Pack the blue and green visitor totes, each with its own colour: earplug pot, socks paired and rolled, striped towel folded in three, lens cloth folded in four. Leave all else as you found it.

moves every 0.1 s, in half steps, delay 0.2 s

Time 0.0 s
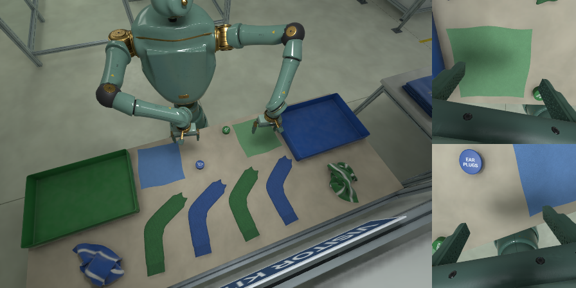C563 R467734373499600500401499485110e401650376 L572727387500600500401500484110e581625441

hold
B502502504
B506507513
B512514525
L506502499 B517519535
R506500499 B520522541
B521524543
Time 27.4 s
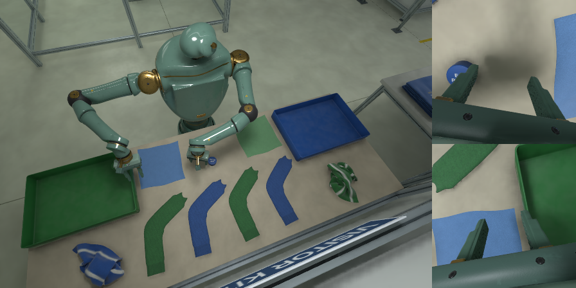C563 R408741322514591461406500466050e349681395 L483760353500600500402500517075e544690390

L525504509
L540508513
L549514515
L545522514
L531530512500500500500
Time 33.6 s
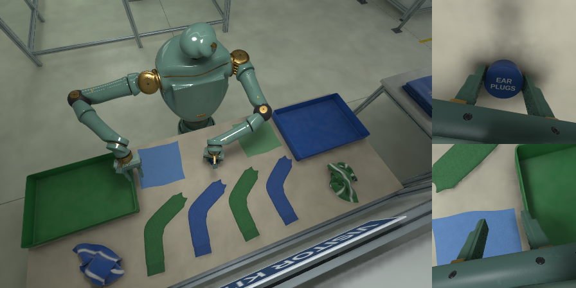C563 R408741322514591461406500466050e349681395 L504772360500600500402500518055e564696396

L500500500500500500497
hold
hold
hold
L505490504
L511478509
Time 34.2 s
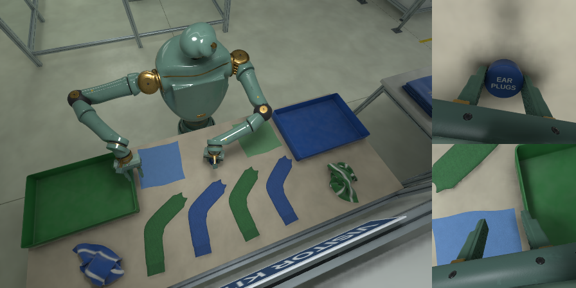C563 R408741322514591460406500466050e349681395 L504772360500600500402500518051e564696396

L520460513
L529446518
L539440522
L545444527500496500500
L557456534500492500500
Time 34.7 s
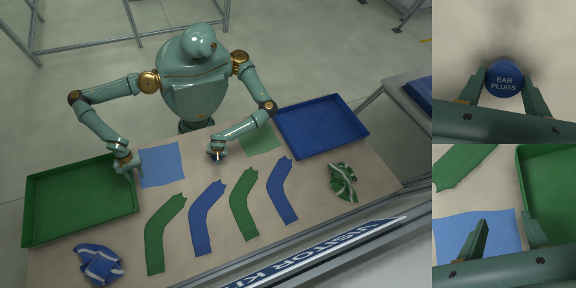C563 R408741322514591461406500466050e349681395 L509763363500600500402500518051e569691397

L571470539500488500500
L581482545501486498500
L586488549501484498500
L588490550501484498500
L588492550502482501500
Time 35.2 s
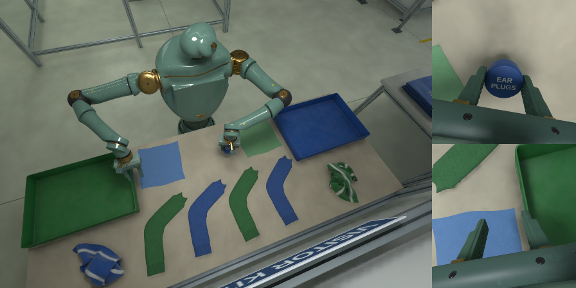C563 R408741322514591461406500466050e349681395 L526755372500600499400500509051e585682407

L589490548502482501500
L589492548501484498500
L589492548501484498500
L588492550501482498500
L588490550501482498500
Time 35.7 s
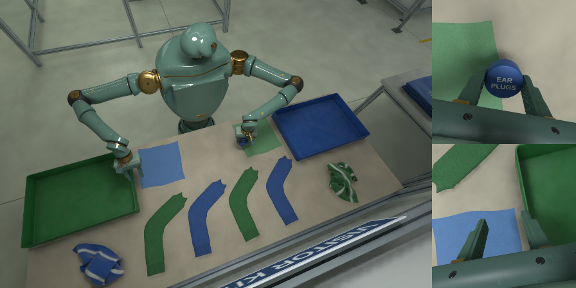C563 R408741322514591460406500466050e349681395 L549752384500600499400500494051e602680427

L588490550501484498500
L589492548500484500500
L589492548500482500500
L588492550501482498500
L587492551501484498500
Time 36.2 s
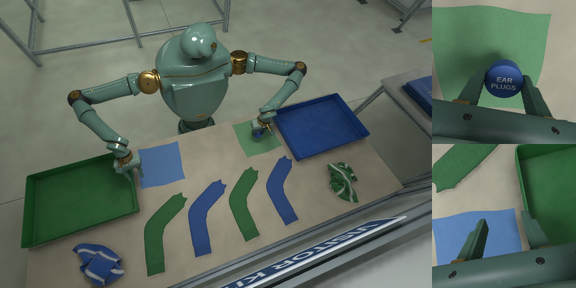C563 R408741322514591460406500466050e349681395 L571750397500600499402500479051e612680453

L585494553501486498500
L583496556500490500500
L578498563500494500500
L574500567
L572502570
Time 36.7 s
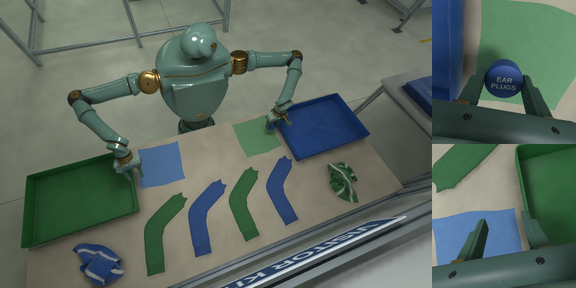C563 R408741322514591461406500466050e349681395 L593749410500600499405500467051e612682478

L569502571
L569502571
L569502571
L566502566e475512552
L561500559e477514543
